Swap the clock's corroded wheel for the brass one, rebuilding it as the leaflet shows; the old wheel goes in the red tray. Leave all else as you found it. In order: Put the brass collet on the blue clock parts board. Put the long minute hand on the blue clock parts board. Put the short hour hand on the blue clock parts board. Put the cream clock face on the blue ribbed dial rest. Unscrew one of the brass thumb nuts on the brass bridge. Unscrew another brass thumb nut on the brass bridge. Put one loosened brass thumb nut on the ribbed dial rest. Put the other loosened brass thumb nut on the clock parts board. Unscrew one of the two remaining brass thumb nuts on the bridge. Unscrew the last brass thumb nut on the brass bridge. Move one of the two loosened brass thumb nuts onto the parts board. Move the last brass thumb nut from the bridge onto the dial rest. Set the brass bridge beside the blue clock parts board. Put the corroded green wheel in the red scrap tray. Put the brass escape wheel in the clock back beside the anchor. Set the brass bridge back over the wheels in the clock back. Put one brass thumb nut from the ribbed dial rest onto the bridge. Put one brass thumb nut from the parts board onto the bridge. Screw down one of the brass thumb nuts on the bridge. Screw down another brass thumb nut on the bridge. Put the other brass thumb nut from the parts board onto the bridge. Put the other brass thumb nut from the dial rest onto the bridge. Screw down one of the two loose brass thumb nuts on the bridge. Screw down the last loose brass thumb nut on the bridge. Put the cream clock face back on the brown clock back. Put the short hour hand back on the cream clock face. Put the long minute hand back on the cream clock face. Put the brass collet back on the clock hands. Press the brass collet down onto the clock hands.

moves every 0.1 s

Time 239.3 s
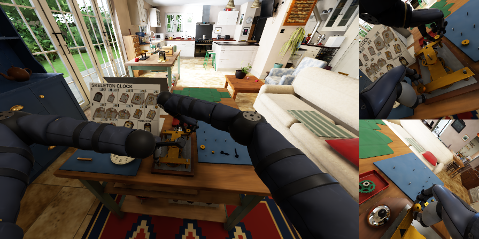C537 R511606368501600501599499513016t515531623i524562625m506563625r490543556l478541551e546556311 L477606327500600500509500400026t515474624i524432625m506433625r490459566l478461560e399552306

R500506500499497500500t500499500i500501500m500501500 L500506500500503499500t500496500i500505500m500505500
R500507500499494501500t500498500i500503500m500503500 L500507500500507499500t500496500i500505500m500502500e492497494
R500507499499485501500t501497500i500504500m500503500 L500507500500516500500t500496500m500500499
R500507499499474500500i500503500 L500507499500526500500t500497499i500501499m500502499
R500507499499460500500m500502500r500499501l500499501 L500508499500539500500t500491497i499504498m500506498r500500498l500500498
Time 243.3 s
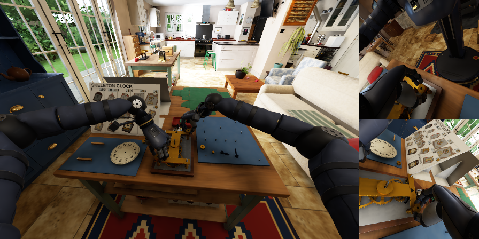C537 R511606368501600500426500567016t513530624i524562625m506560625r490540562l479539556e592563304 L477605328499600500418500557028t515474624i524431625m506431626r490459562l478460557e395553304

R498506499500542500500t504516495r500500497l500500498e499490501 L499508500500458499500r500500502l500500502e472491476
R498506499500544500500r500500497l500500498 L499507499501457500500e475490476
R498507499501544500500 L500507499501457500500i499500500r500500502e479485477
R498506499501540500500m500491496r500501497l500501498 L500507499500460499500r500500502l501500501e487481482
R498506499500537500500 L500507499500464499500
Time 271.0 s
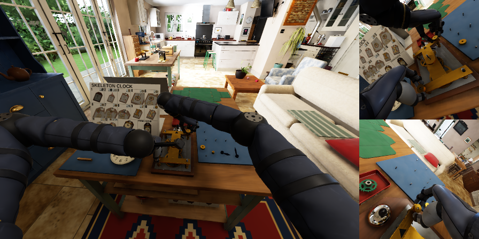C537 R512607368501600501599499516022t513527624i524564625m506564625r490543556l478542550e547557312 L477607327500600499504499400018t515470625i524438626m507437626r490460566l478461559e398553305

R499507499499476500500m500503500 L499508500500524500500t501482494i499507497m499508496r500500497
R500507499500463500500m500502500r500499502l500499501 L499507500500537500500i499508498r500500497l501500497
R501507499499452500500t501499500i500501500m500501500r500498504l500499503e547489499 L500507500499547500500r500500497e467496470
R501507499499451500500i500501500m500501500r500497505l501498506e547489496 L500507500500549499500m500508497r500500497l501500498e473482471
R501507499500457500500i500501500r500499506l500500504e542493494 L499507500500544498500i499508497r500500497l500500498e484475478
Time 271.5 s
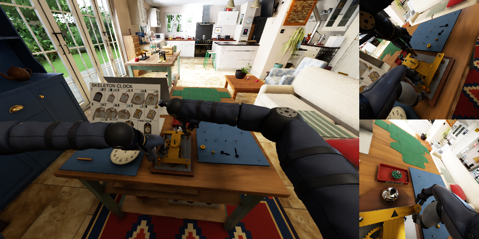C537 R512607368501600500565499576027t514525624i524568625m506568625r490541560l478540554e566553311 L477607327498600499440498420016t517469624i524438625m506437625r490460561l479461556e384550293

R500507500500461500500l500500502e537497493 L499507500500539499500t499483494r500500497l500500498e492482487
R500507500499463500500r500500504l500500502e534499492 L499507501500537499500e498492495
R500507500499464501500e533501491 L500507501499537499500r500499497l500499498e500502501
R501507500500464501500e530502491 L500506501499536499500
R501508500500463500500r500500501l500500501e529505490 L500507501500537499500
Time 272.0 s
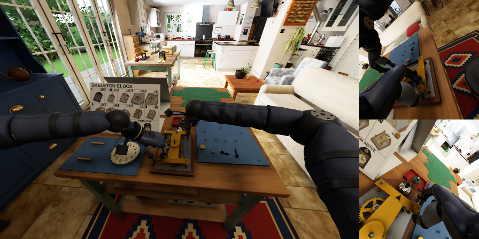C537 R512606368501600501494499600028t514525624i524568625m506568625r490540565l478540558e584552307 L477607327499600499402499483016t516469624i524438625m506437625r490459557l479460552e383547291

R501508500499461500500l500500501e525502490 L500507501500539499500r500499499l500499499
R501508500499459501500e521502491 L500507501499542499500
R501507501500458501500l501500501e516504493 L501507501499542500500
R500507501500460501500l501499501e508510497 L501507501500541500500t499484495r499498499l500499499
R500507502499461501500 L501507501500540500500
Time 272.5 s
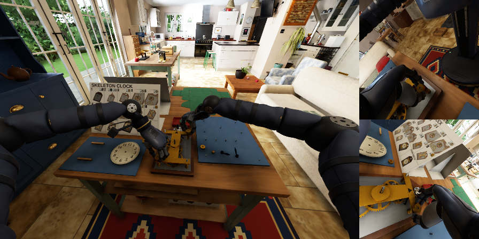C537 R512606368501600501428500570028t514525624i524568625m506568625r490540566l479539559e593554304 L477607328500600500416500554016t516468624i524438625m506437625r490457556l478458551e391553301

R501507501499461500500 L501506501499540500500
R501507501500459500500e486529506 L502507501499541500500e532504522
R500507501500457500500e476532509 L502507501499542500500e533500522
R501509500500456500500e466522511 L502507500500543500500e535499518
R501508500500455500500e457506513 L502507500500544500500e536499516
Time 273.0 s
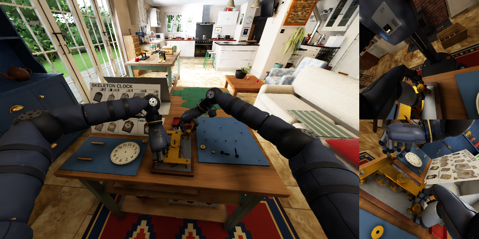C537 R512607368500600500400500500028t514525624i524568625m506568625r490540566l479539559e583568307 L477607328500600500477500597016t516469624i524438625m506437625r489457556l478458551e408555311

R500507500500463500500 L502506500500537501500e530498513
R499507499500480500500 L502506500500520501500
hold
hold
hold
R500507501500501500500t501504500i500496500m500496500 L501507500t499491498i499504499m500505499
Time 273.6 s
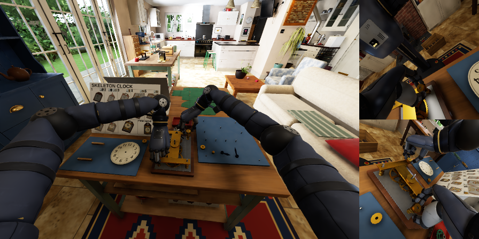C537 R512607368500600500403500474028t514525624i524568625m506568625r490540566l479539559e573567310 L477607328500600499502501600016t516468624i524438625m506437625r489457556l478458551e415555314

R500507501500502500500 L501507500500499500500t500499500i500501500m500501500
R500507500500504500500i500496500m500496500 L501507500500497501500t500501500i500499500m500499500
R500508500500507500500t500503500i500496500m500496500 L501507500500493501500t500502500i500498500m500497500
R500508500500515500500t500499500i500498500m500499500 L500507500500484500500t500503500i500496500m500496500
R500507500500526500500t501505499i499498499m500499499r500500499 L500507499500474500500t500503500
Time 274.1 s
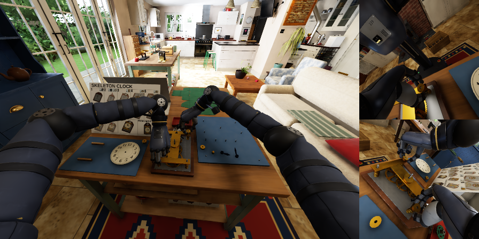C537 R511607368500600500402500482019t515529624i524563625m506563625r490540566l479539559e576568309 L477607328499600499494501600021t516471624i524435625m506434626r489457556l478458551e413555313

R501507499500536500500t501511497i499496498m500497498r500500497l500500498 L500507499500464500500e474499488
R501507499501543500500t502515496i499494498m499495498 L499507499501458500500t499502500i500499500r500502504l501502503e466497482
R500506499501545500500t503515496m499494498r500500497l501500497e530487489 L499506500501456500500i500499500r500501503l500501503e466497480
R499506499500543501500t503515496i498492498r500500497 L499507499500457500500r500502507l501502506e468497479
R498507499500542501500t503516496i498491498m500493498r500500497l501501498e510489496 L499507500500458500500t499501500i499499500m500499500r500500504l500501504e468497477
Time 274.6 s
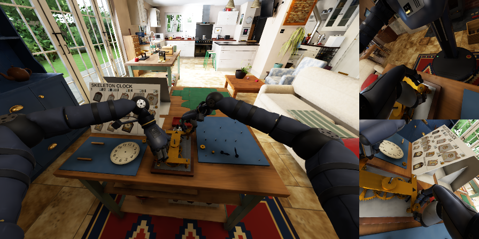C537 R512607368501600501414501551017t514531624i524563625m506562624r490540562l479539557e592564304 L477607328499600500431500572027t516474624i524432625m506432626r490458559l478459553e397554305

R498507499500543501500t503516495r500500497l500500498e501493500 L499507500500458500500r500500504l500500503e470495476
R498507499500544500500r500500497l500500498 L499507499501457500500r500500502l500500502e474490476
R498507499500544500500 L499507499501457500500r500500502e478485477
R498507500500542500500i499491497m500493497r499501498l500501498 L500507499501459499500e483483480
R498507500500539500500 L500507499500462499500r500501501l501500501e490483485
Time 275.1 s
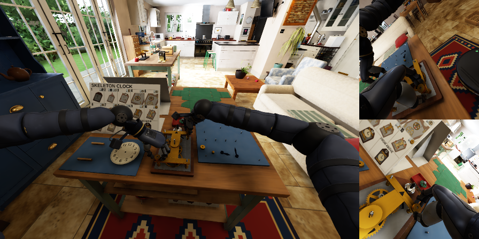C537 R512607368500600500475500597016t513531624i524562625m506562625r491540559l479539553e588560306 L477607328499600500400499502028t515475624i523432625m506431626r490459564l478460558e384548293

R498507500500537499500 L500507499500465500500
R498507501500536499500r500501499l500501499 L500507500500465500500r500501501
R498507501500535500500 L500507500500466500500l500501501e498500498
R498507501500535500500t506518495i498493498r500501499l500501499 L500507500500466500500e500513503
R498507501499536499500 L500508500500464500500e502523508
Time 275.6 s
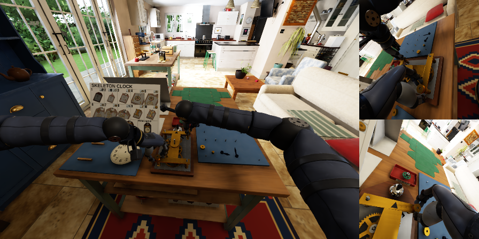C537 R512607368500600501545499589016t512530624i524561625m506561624r490542557l478541552e574560310 L477607327499600499422499437028t515475624i523432625m506431626r490460566l478461560e382546291

R498507501499542499500 L500508501501459500500e511526516
R498508501499549500500r500502499 L500507501501452501500
R499507501500551500500 L500507501500450501500
R499507500500548500500 L501507502500452501500
R499507500499535499500 L501508501501466501500
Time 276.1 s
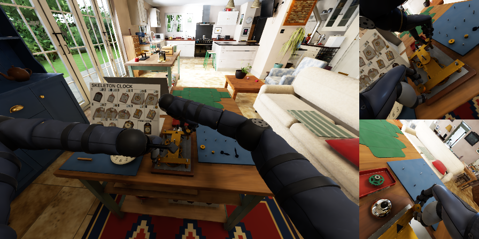C537 R511607368500600501596500526016t514531624i523561625m506563625r490543556l478542551e550562312 L477607328500600499495499400028t515475624i523432625m506431626r490460566l478461560e395552303

R499507500499517499500e479479498 L500507500501484501500e515500511
Le504495503
hold
R500507500 L501508501
Rt505515495 Lt500499500m500502500
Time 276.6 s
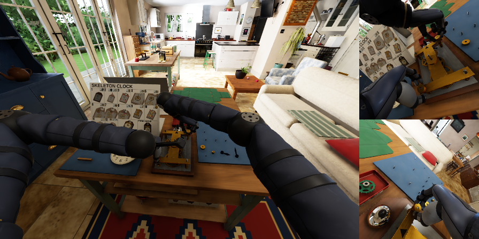C537 R511607368501600501599499512016t514531624i523562625m506563625r490543556l478542551e545557312 L477607328500600500509500400028t515475624i523432625m506431626r490460566l478461560e399551306

Rt502507498i500496499m500496499 L500508500499501500500t500495500i500505500m500506500
R500507500499499500500t499500500i500501500m500501500
R500507500499498501500t500499500i500502500m500502500 L500508500500503500500t500495500i500505500m500506499
R500507500499496501500t500498500i500503500m500503500 L500508500500505500500t500496500i500504500m500501499
R500507500499488500500t501497500i500504500m500503500 L499507500500511500500t500496499i500501500m500503499
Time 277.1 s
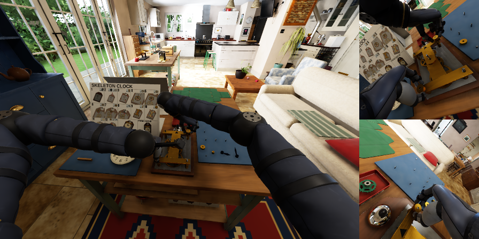C537 R511607368500600501599500515021t513529624i524564625m506565625r490543556l478542551e547556312 L477607328499600499504499400019t515471625i523437626m506436626r490460566l478461560e398551305

R500507499499478499500t500497500m500503500 L499507500500521500500t501489497i499504499m500506498r500499498l501499498
R500507499500466500500t501497500i500503500r500498502l500499502 L499508500500534499500t501483494i499507497m499509496r500500497
R500507500500454500500r500499504l501498503 L499508500499546499500t500482494i499508497l501499497e464499468
R500507500499451500500r500498507l501498505 L500507500500549499500t499482494i499509497m499510497r500500497e471486470
R500508499499456500500m501500500 L500507500500545499500m500510497r500500497l501500498e482479478
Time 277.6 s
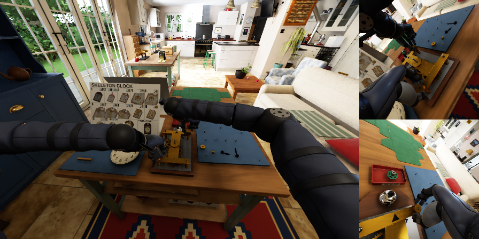C537 R511606368501600500568499573028t515525624i524568625m506568625r490542560l479540554e565553312 L477607327499600499443498418015t517468624i523438625m506437625r490460563l479460557e384550294

R501507499500460500500r500500503 L499507500500540499500r500500497l500500498e491483486
R501507500500462501500r500500502l500500502 L499507501500537499500r500500497l500500498e495494493
R501507500500463501500r500500502 L500507501500537499500e498502499
R500507500499464500500l500500502 L500507501500537499500r500499497l500499498e503505505
R500508500499464500500r500500502l500500502 L500507501500537499500e508507510
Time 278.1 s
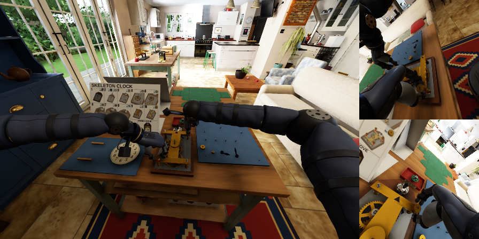C537 R511607368501600500504500600028t515525624i524568625m507568625r490541565l478539558e583552308 L477607328499600500403499474015t516469624i524438625m506438625r490460559l479460554e382547291

R500508500500462501500r500499501e524501491 L500507501499539499500
R501508500500459501500r500499501e522501491 L500507501499541500500t498483494r500499499l500499498
R501507501500458500500e515505494 L500507501499542500500
R501507501499459500500e510512496 L501507501500541499500
R501508501499461501500e503516499 L501507501499540499500r500499499e513504513
